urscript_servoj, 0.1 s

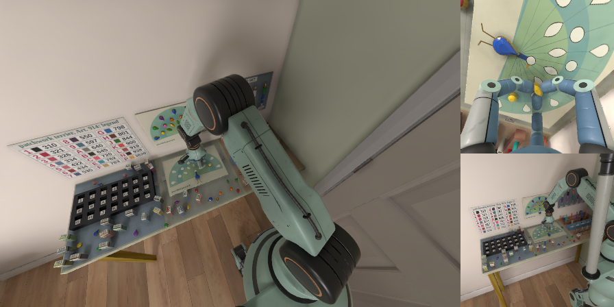R joints -15 47 90 -3 37 20, 520 146 825, 0 0 -100, 100 -5 0, 13, tips 0 -14 132, 13 7 132, -13 7 132. Torso joints 290. Base. Camera 38 180 1532, 54 -25 -81, -42 -91 0
servoj([-0.2624, 0.8155, 1.5652, -0.0514, 0.6486, 0.3535])
rq_move(232)
set_thumb([0.000, -0.014, 0.132])
set_index([0.013, 0.007, 0.132])
set_middle([-0.013, 0.007, 0.132])
set_torso([0.290])
set_base([0.000, 0.000, 0.0000])

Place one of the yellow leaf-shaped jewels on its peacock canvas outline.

servoj([-0.2628, 0.8159, 1.5697, -0.0531, 0.6389, 0.3542])
rq_move(255)
set_thumb([0.000, -0.013, 0.131])
set_index([0.010, 0.006, 0.131])
set_middle([-0.010, 0.006, 0.131])
set_base([0.000, 0.000, 0.0002])
